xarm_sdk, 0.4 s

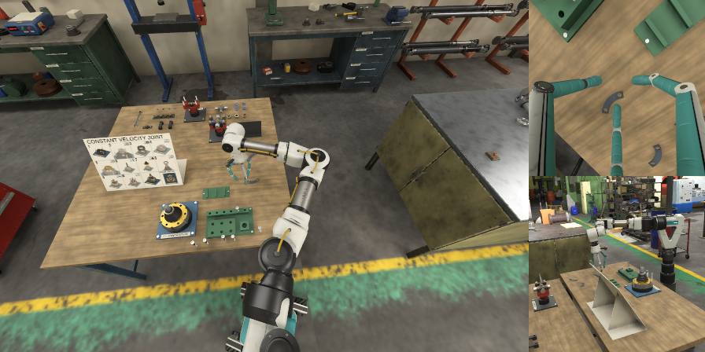R 302 -625 74, -9 16 -98, 62 -77 -18, 54, tips 0 -34 199, 29 17 200, -29 17 199. Base. Head -76 56. Camera 47 -81 987, 13 -54 -83, -97 -24 0
arm.set_servo_cartesian([301.9, -624.5, 73.8, -169.5, -1.5, 38.5])
arm.set_gripper_position(264)
arm.move_thumb(0.0, -33.7, 199.1)
arm.move_index(29.2, 17.1, 199.7)
arm.move_middle(-28.9, 16.6, 199.3)
base.move(0.0, 0.0, 0.0)
head.move(-75.9, 56.0)

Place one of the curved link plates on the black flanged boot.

arm.set_servo_cartesian([258.7, -655.0, 34.7, -168.0, 0.2, 30.6])
arm.set_gripper_position(265)
arm.move_thumb(0.0, -33.8, 199.0)
arm.move_index(29.0, 17.4, 199.3)
arm.move_middle(-29.2, 16.7, 199.3)
base.move(0.1, 0.0, 0.0)
